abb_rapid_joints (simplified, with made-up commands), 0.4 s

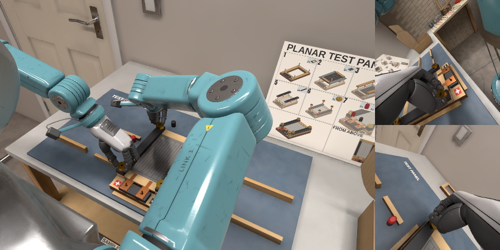R joints 113 3 -116 85 66 -54 81, 568 54 67, 1 1 -100, 97 25 1, 0, tips 28 49 118, 23 56 123, 6 58 123. L joints 112 41 -114 126 85 -35 5, 382 53 67, 0 -1 -100, -17 98 -1, 15, tips 17 -32 124, 25 -63 126, 6 -60 124. Torso joints 267. Base. Camera 64 -313 614, 66 35 -67, 47 -88 0
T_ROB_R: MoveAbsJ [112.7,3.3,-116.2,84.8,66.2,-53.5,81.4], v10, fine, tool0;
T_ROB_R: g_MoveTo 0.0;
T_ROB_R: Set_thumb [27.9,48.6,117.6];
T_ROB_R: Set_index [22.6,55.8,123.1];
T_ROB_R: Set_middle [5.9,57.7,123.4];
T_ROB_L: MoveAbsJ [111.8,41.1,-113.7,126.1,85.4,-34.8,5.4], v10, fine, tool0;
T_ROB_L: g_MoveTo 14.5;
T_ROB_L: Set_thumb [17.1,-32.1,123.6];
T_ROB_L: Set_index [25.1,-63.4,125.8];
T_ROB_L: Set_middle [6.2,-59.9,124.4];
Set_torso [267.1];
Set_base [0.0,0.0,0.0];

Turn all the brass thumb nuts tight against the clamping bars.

T_ROB_R: MoveAbsJ [113.1,3.2,-116.2,85.1,66.8,-54.4,82.0], v10, fine, tool0;
T_ROB_R: Set_thumb [20.2,50.6,118.2];
T_ROB_R: Set_index [22.0,50.3,122.1];
T_ROB_R: Set_middle [6.0,51.7,121.3];
T_ROB_L: MoveAbsJ [112.0,41.0,-113.6,126.1,85.6,-35.1,5.1], v10, fine, tool0;
T_ROB_L: g_MoveTo 0.1;
T_ROB_L: Set_thumb [13.8,-45.2,119.1];
T_ROB_L: Set_index [23.1,-53.9,122.9];
T_ROB_L: Set_middle [6.0,-55.5,122.5];
Set_base [0.0,-0.1,0.0];
